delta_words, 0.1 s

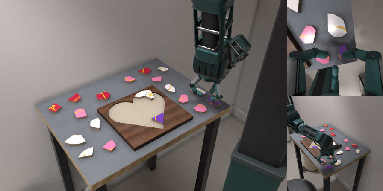R 254 691 900, -1 100 0, 99 1 -17, 43, tips 0 -30 136, 25 15 136, -26 15 136. Base. Camera 731, 0 61 80, 100 0 0

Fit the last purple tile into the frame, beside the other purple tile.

R right 24 down 10 near 3 ccw 4 tipright 1 open 1t500500500i500500499m500500500 B500500500
